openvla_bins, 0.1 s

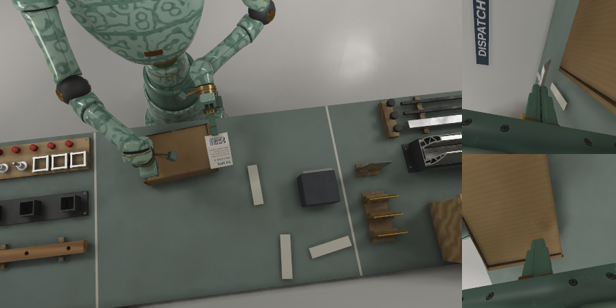R -255 40 1069, 1 25 97, 22 94 -25, 0. L -55 -72 1058, 20 98 -1, -3 1 100, 0. Base. Camera 1160, 0 -25 -97

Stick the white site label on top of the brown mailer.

128 128 128 128 128 128 0 110 126 129 128 127 127 1 128 128 128
